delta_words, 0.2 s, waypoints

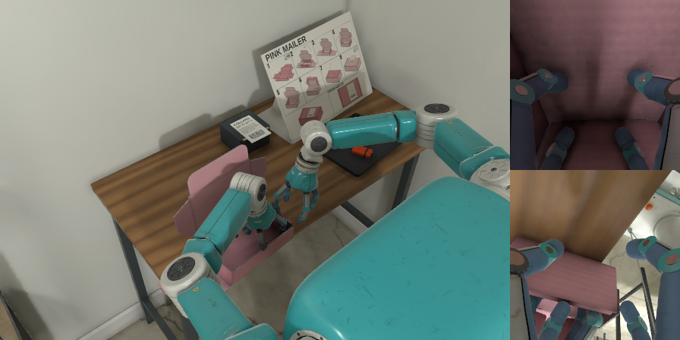R 96 977 858, -23 94 -24, 33 -15 -93, 77, tips 0 -45 123, 45 0 123, 0 45 123, -44 0 122. L 21 1018 814, 20 96 20, -98 19 7, 71, tips 0 46 122, 40 0 122, 0 -38 123, -38 0 123. Base. Camera 1841, 0 70 72, 100 1 0

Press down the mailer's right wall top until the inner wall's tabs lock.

R right 1 down 24 away 2 tipaway 1 cw 1 tipright 5 open 1t500501500i500500500m500500500r493500506 L right 2 down 10 away 2 tipright 2 open 10t500502501i507500501m500491500r490500500 B500500501
